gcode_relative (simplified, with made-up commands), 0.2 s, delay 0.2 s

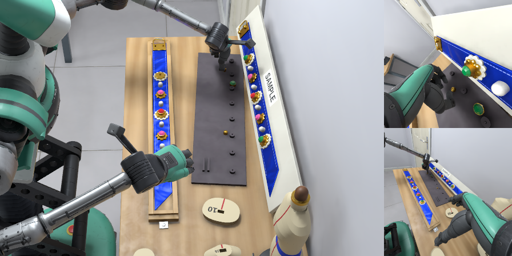R 391 -242 277, -21 37 -91, 80 60 6, 96, tips 15 -12 123, 21 106 124, 4 106 125, -13 107 122, -28 104 102. L 614 416 31, 0 0 -100, -26 -97 0, 12, tips 17 -28 107, 17 -66 107, 6 -43 74, -10 -40 66, -22 -39 60. Base. Camera 394 -1116 1305, 6 70 -71, 100 -6 2

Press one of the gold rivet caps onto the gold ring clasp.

T2 G91 G1 X-0.9 Y0.4 Z-6.9 A0.0 B0.0 C0.0 S12.0
